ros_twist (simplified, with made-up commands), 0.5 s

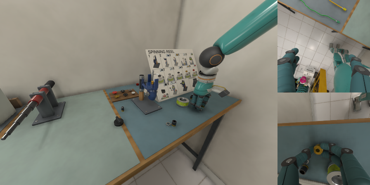R 222 -540 12, -4 -19 -98, 27 94 -19, 15, tips 0 -32 146, 12 0 140, -12 0 140. L 290 343 337, 1 0 -100, 10 -100 0, 126, tips 0 75 145, 12 -74 147, -12 -74 147. Base. Head -46 26. Camera 172 -66 272, 63 -65 -43, -72 -70 0

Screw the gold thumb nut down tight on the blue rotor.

right_twist: {linear: {x: 0.000, y: 0.000, z: 0.052}, angular: {x: 0.00, y: 0.00, z: 0.00}}
right_gripper: {position: 0.000}
right_thumb: {thumb_x: 0.000, thumb_y: 0.000, thumb_z: 0.000}
right_index: {index_x: 0.000, index_y: 0.000, index_z: 0.000}
right_middle: {middle_x: 0.000, middle_y: 0.000, middle_z: 0.000}
left_twist: {linear: {x: 0.000, y: 0.000, z: 0.000}, angular: {x: 0.00, y: 0.00, z: 0.00}}
left_gripper: {position: 0.126}
left_thumb: {thumb_x: 0.000, thumb_y: 0.000, thumb_z: 0.000}
left_index: {index_x: 0.000, index_y: 0.000, index_z: 0.000}
left_middle: {middle_x: 0.000, middle_y: 0.000, middle_z: 0.000}
cmd_vel: {linear: {x: 0.000, y: 0.000}, angular: {z: 0.000}}
head: {pan: 0.00, tilt: 0.00}
